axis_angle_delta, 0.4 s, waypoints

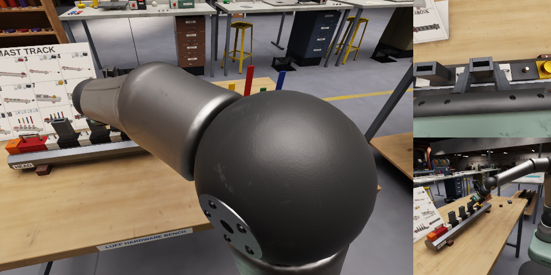R 534 287 979, 71 2 -71, 4 -100 1, 35. Base. Head -10 41. Camera 16 136 1330, 74 -13 -66, -17 -99 0

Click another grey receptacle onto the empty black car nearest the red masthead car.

position: 0.0 0.0 0.2; rotation: 0.14 0.97 -0.18 0.1; gripper: 5.2
